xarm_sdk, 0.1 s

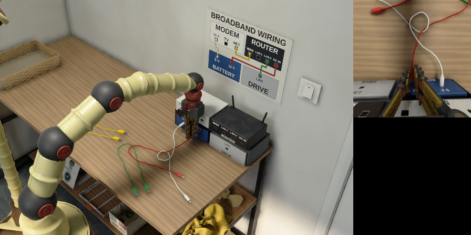R 728 174 54, 0 0 -100, -34 94 0, 11. Camera 24 -1048 1277, 36 69 -62, 89 -45 0
arm.set_servo_cartesian([728.3, 173.7, 54.0, -179.9, 0.2, -159.9])
arm.set_gripper_position(69)

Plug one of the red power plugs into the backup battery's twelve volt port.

arm.set_servo_cartesian([732.0, 175.7, 53.3, -179.8, 0.1, -159.5])
arm.set_gripper_position(3)
